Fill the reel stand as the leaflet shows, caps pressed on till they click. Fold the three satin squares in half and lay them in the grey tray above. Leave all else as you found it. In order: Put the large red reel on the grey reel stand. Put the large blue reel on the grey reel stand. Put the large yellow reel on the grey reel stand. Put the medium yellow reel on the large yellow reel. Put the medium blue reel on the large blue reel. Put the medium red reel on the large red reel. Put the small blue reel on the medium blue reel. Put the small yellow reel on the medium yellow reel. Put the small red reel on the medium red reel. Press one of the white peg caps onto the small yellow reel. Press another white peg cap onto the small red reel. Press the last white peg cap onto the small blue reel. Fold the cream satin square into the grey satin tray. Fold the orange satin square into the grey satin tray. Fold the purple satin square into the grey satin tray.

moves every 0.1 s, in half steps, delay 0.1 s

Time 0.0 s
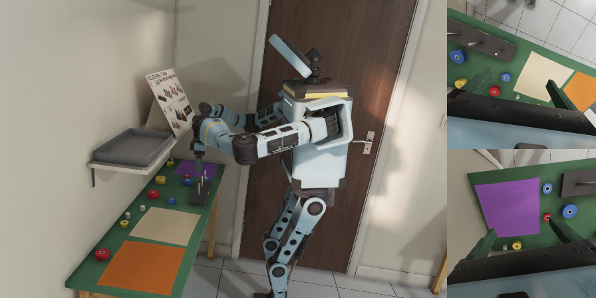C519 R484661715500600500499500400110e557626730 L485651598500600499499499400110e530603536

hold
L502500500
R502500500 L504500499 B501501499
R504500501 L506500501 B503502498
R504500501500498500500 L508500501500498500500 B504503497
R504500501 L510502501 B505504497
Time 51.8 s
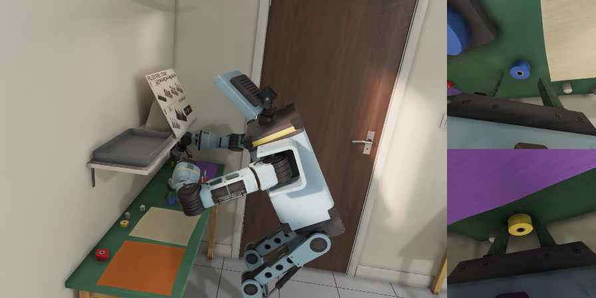C519 R432705733452586514472500404048e535655716 L454697608469591529432500427072e484649516

R500500500500500500496
hold
R500500500500500500496
hold
R500500500500500500496
R500500500500500500505
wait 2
L496510503500500500497
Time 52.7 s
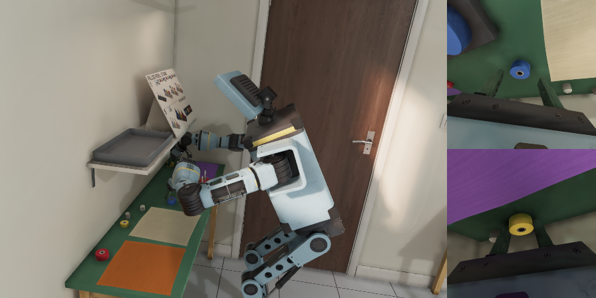C519 R432705733452586514472500404046e535655716 L454697608469591529432500427072e484649516

L495520507
L494528511500500500497
L492528511
L491526509500502500497
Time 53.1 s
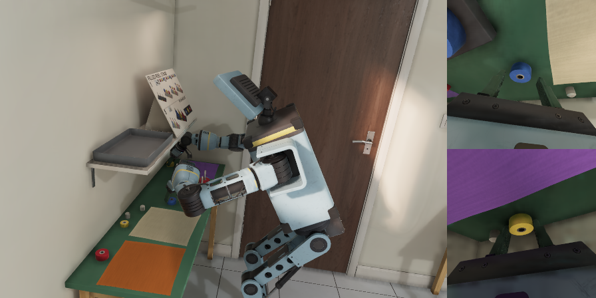C519 R432705733452586514472500404046e535655716 L453701610469591529432500427066e484651518

L493522507
L495514505
hold
L500500500
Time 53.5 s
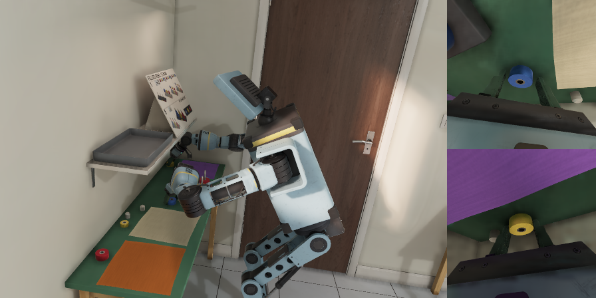C519 R432705733452586514472500404046e535655716 L452705611470591529431500428063e485653520

L500500500498500500496
hold
L500500500500500500496
hold
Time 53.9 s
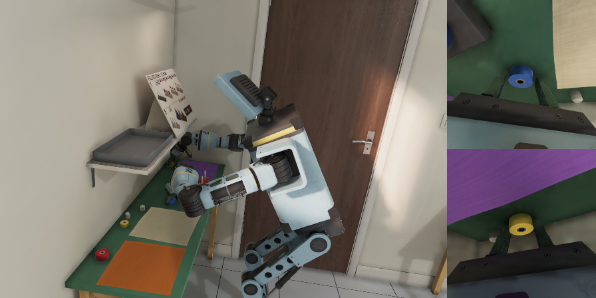C519 R432705733452586514472500404046e535655716 L452705611469591529431500428055e485653520

L500500500500500500496
hold
L500500500500500500496
hold
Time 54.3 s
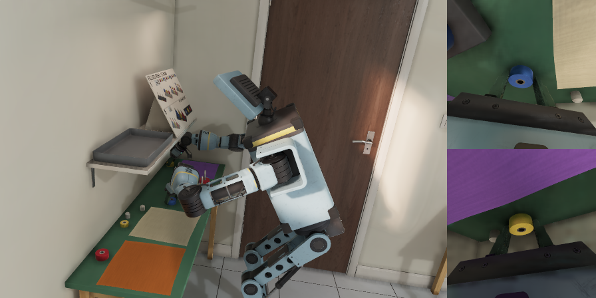C519 R432705733452586514472500404046e535655716 L452705611470591529431500428047e485653520

L500500500500500500496
hold
L500500500500500500496
hold
L500500500500500500496
L500500500500500500505
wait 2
L504488499
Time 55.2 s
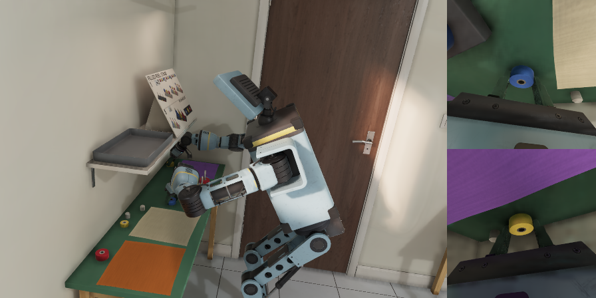C519 R432705733452586514472500404046e535655716 L452705611470591529431500428045e485653520

L508472499
L514456498e491476493
L522446499
L531440503500506500500
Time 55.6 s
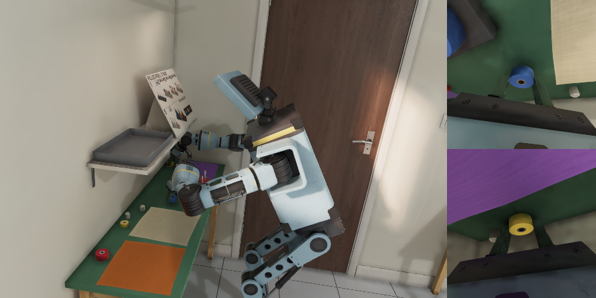C519 R432705733452586514472500404046e535655716 L454698611469591529431500428045e483649519

L538440511500512500500
L543440514500516500500
L547442515502518498500
L547442517502518498500
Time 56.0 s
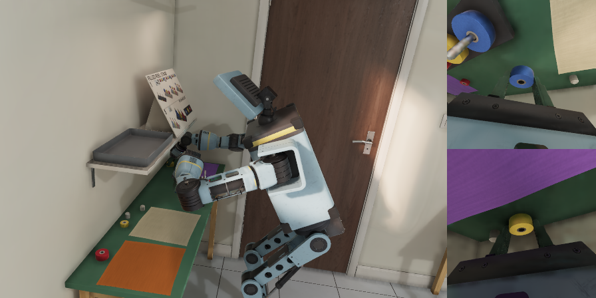C519 R432705733452586514472500404046e535655716 L461687613471591531426499433045e482645519

L549446517500518500500e490470512
L553450518500518500500
L555456518500518500500
L558462520500518500500
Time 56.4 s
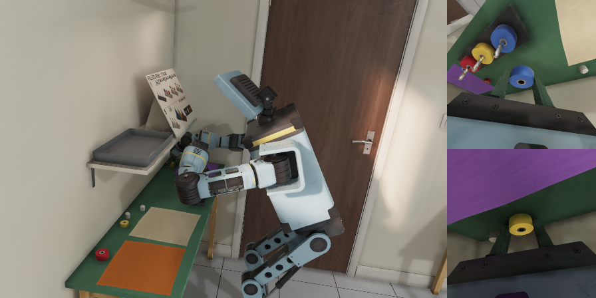C519 R432705733452586514472500404046e535655716 L474674617477591535417500445045e480639522

L556470520500516500500
L541494514500512500500
L524520509
L510532502500504498500
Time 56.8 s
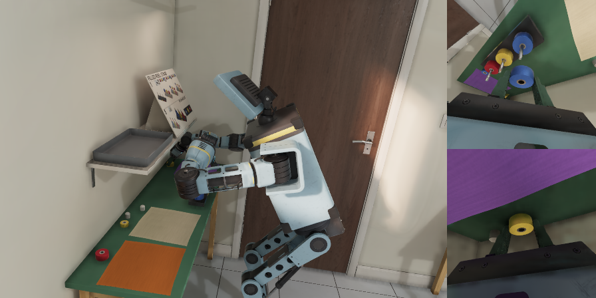C519 R432705733452586514472500404046e535655716 L484670620480591538411500454045e479639526

L504530501
L500518500
hold
hold
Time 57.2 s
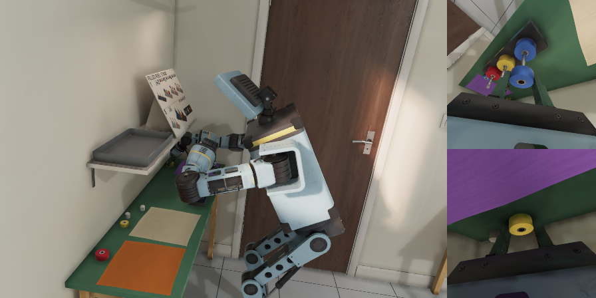C519 R432705733452586514472500404046e535655716 L485675620481591538411500455045e480641526

hold
L500502500
L502506500
L502510500
L502512498
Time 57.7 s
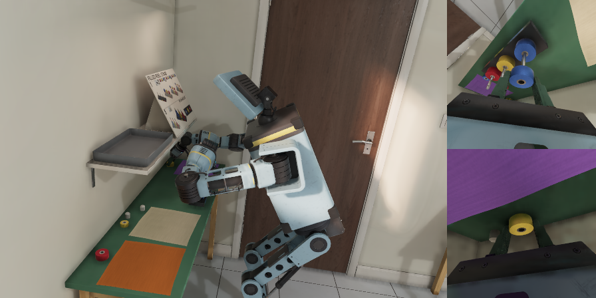C519 R432705733452586514472500404046e535655716 L485676620481591538411500455045e480641526

L500512498
L500512500
L500512502
L500512502
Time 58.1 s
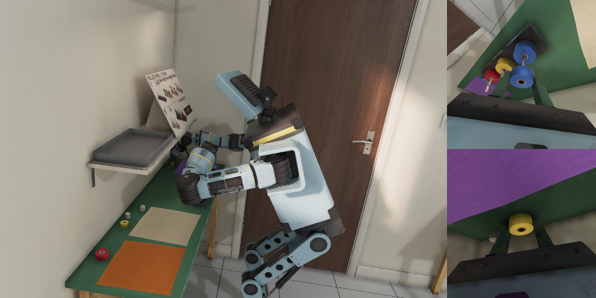C519 R432705733452586514472500404046e535655716 L485679620481591538411500455045e481643525

L500510500
L500510500e499500496
L500512500e499500496
L500512500
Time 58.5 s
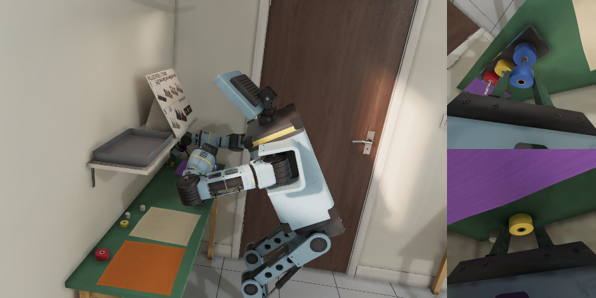C519 R432705733452586514472500404046e535655716 L485681620481591538411500455045e481644525

L500510500
L500510500
L500512500
L500512500
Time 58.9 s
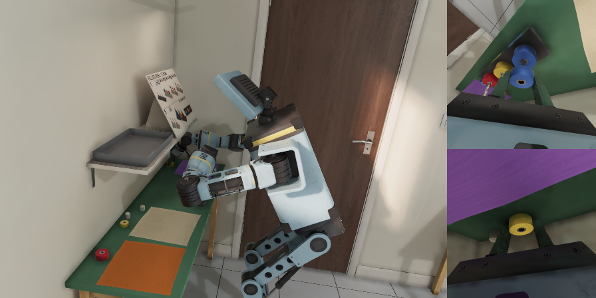C519 R432705733452586514472500404046e535655716 L485683620481591538411500455045e481645525

L500512500
L500512500
L500512500
L500510500
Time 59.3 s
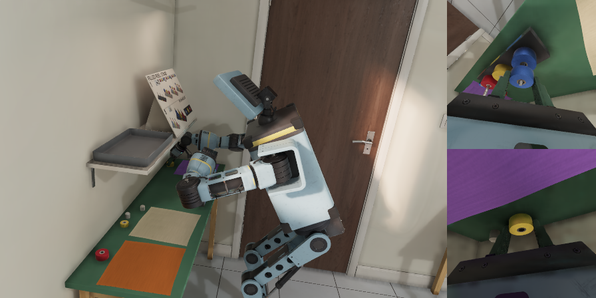C519 R432705733452586514472500404046e535655716 L485686620481591538411500455045e482647524

L500510500
L500512500
L500512500
L500512500
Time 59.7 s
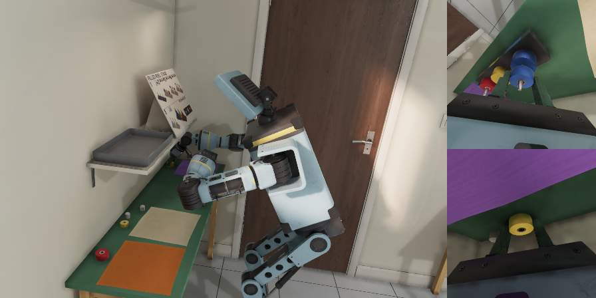C519 R432705733452586514472500404046e535655716 L485689620481591538411500455045e482648524

L500512500
L500510500
L500510500
L500512500
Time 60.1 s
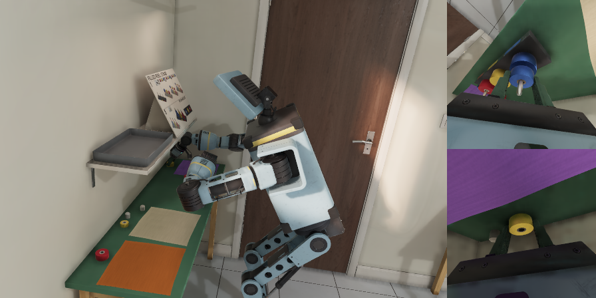C519 R432705733452586514472500404046e535655716 L485691620481591538411501455045e483649524

L500512500
L500510500
L500510500
L500500500500500500500
